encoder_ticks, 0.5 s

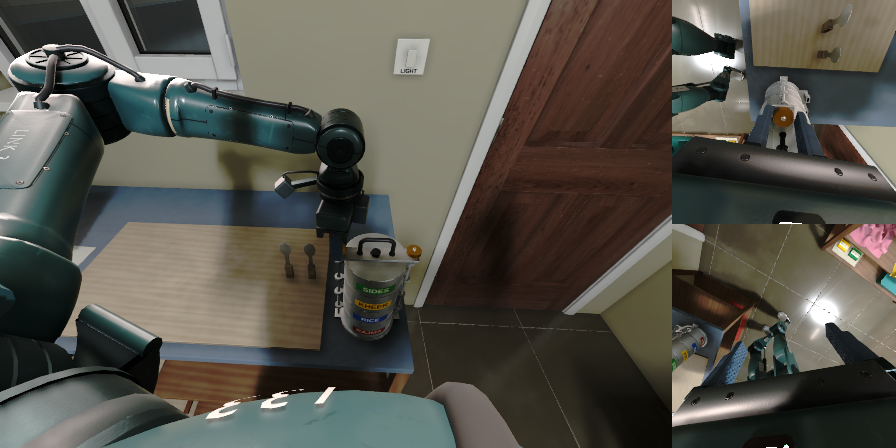R joints 165 93 -134 127 -72 116 -111, 281 -381 380, 0 1 -100, -48 -88 -1, 110. L joints 104 42 -107 113 97 -79 168, 414 157 248, 0 0 -100, 99 17 0, 31. Torso joints 480. Base. Head 23 43. Camera 106 32 613, 67 29 -68, 39 -92 0
3920,3101,527,3495,1232,3362,783,110,3236,2529,829,3330,3151,1146,3957,31,480,0,0,2048,2309,2537

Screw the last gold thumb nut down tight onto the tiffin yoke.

3920,3100,527,3495,1232,3362,783,110,3231,2530,834,3328,3150,1143,3884,0,480,0,0,2048,2307,2536
